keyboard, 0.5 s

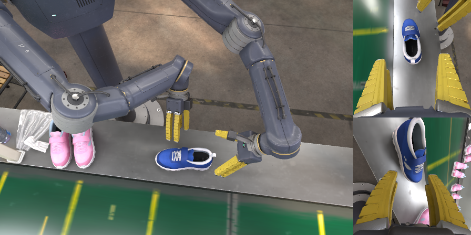R 4 839 306, -1 77 -63, -39 -59 -71, 71. L 143 819 224, -64 77 5, 8 0 100, 110. Camera 952, 0 91 40, 100 0 0

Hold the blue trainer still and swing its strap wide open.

R> d1 f4 s2 k1 x1 L> a2 f1
